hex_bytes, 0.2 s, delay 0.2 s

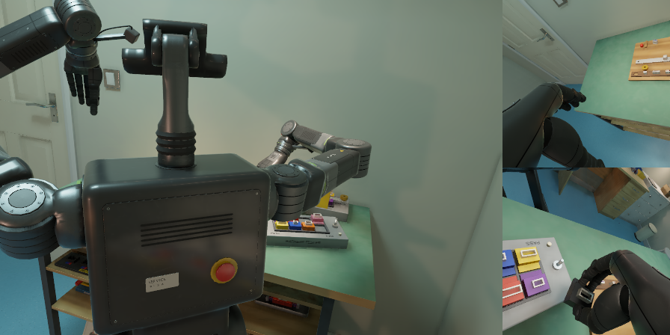R 107 472 1083, -1 100 1, -73 0 -68, 24, tips 15 28 124, 24 67 125, 6 68 125, -10 43 56, -22 42 51. L -371 171 823, 0 100 0, 40 0 -92, 96, tips 15 12 123, 21 -106 124, 4 -106 125, -13 -107 122, -28 -104 102. Base. Camera 598, 3 34 94, 100 -9 0

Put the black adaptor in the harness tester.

A397AA8A48057FB416E8E800800800800800800800800800800800800800800800800800800800800800000800800800800800800800800800800800800800800800800800800
